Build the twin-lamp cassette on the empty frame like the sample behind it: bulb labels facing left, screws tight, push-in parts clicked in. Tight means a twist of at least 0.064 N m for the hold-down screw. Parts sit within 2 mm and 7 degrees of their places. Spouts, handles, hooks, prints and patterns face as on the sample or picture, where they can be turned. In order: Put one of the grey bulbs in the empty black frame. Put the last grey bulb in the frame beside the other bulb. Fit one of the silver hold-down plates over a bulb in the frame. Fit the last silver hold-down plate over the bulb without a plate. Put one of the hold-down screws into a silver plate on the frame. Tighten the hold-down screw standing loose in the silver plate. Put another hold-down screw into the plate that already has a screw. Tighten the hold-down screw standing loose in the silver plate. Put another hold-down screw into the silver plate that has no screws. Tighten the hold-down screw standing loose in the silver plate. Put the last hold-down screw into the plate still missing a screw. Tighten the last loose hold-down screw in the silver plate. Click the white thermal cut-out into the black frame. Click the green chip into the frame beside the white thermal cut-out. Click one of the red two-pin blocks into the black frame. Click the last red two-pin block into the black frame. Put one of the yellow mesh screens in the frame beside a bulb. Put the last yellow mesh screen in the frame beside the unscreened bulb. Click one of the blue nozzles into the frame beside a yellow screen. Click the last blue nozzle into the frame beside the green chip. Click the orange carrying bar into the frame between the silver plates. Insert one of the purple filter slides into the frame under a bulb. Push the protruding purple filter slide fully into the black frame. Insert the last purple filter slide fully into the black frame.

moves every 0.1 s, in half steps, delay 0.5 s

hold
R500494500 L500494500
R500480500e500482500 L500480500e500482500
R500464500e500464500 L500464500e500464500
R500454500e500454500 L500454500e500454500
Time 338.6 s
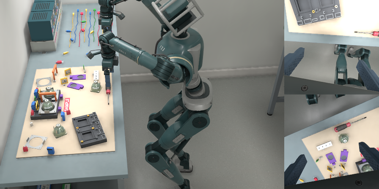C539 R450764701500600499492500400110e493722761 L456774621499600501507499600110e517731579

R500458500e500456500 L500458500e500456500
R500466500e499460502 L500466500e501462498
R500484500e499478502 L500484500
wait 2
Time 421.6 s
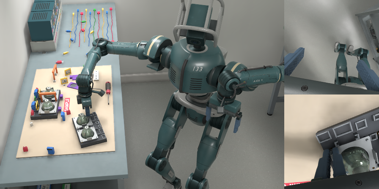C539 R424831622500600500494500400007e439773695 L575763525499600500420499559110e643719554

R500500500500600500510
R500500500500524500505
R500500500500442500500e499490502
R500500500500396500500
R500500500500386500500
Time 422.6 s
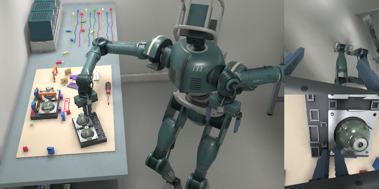C539 R424831622500600500436500423012e439772695 L575763525499600500420499559110e643719554

R500500500500480500500
R500500500500540500500
R500500500500586500500
R500502500500610500500
R500502500500616500500
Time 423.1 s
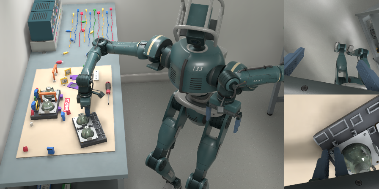C539 R424831622500600500519500402008e439772695 L575763525499600500420499559110e643719554

R500502500500616500500
R500502500500614500500e499492502
R500502500500614500500
R500502500500600500510
R500502500500524500506
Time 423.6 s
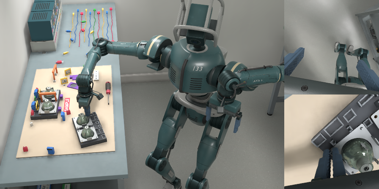C539 R424831622500600500464500407007e439773695 L575763525499600500420499559110e643719554

R500502500500442500500
R500500500500396500500
R500498500500386500500
R500498500500384500500
R500500500500386500500
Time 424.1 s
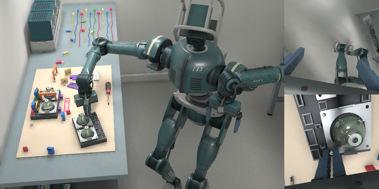C539 R424831622500600500404500472012e439772695 L575763525499600500420499559110e643719554

R500500500500386500500
R500500500500392500487
R500500500500432500500
R500500500500480500500
R500500500500540500500
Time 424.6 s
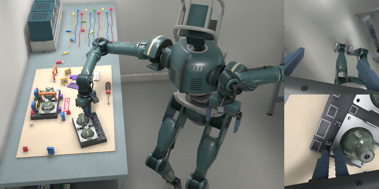C539 R424831622500600500473500404013e439773695 L575763525499600500420499559110e643719554

R500500500500586500500
R500500500500610500500e499496497
R500500500500614500500
R500500500500616500500
R500500500500616500500
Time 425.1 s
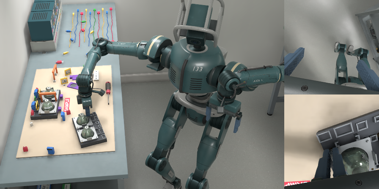C539 R424831622500600500519500402007e439773695 L575763525499600500420499559110e643719554

R500500500500614500500
R500500500500600500510
R500500500500524500506
R500502500500442500500
R500500500500396500500
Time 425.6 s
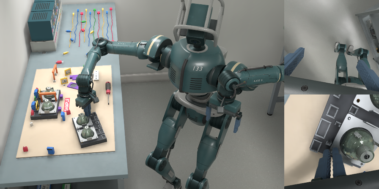C539 R424831622500600500430500429007e439773695 L575763525499600500420499559110e643719554

R500500500500386500500e499490502
R500500500500384500500
R500500500500384500500
R500500500500386500500
R500500500500394500500
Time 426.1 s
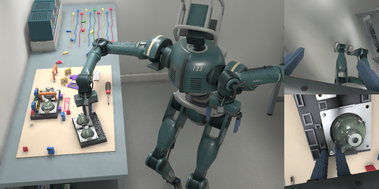C539 R424831622500600500416500445017e439773695 L575763525499600500420499559110e643719554

R500500500500430500500
hold
hold
hold
hold
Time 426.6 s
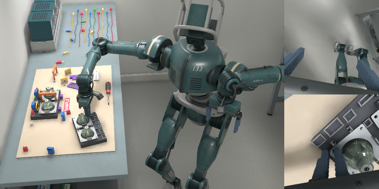C539 R424831622500600500503500400012e439772695 L575763525499600500420499559110e643719554

R500500500500500500488
hold
R500500500500508500500
R500500500500546500500
R500500500500586500500
R500500500500608500500
